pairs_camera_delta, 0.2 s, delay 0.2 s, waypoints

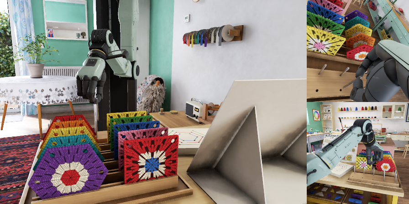R -202 6 768, -2 98 20, -15 20 -97, 0, tips 22 44 129, 25 66 131, 8 52 85, -13 49 76. Camera 304, 2 -98 -20

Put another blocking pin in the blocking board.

position x=+82 y=-5 z=+30 rotation rx=+0.6 ry=-10.1 rz=-2.0 grip=+1 thumb thumb_x=+0 thumb_y=+2 thumb_z=-1 index index_x=+0 index_y=-2 index_z=-1 middle middle_x=+0 middle_y=+0 middle_z=+1 ring ring_x=+0 ring_y=+0 ring_z=+0
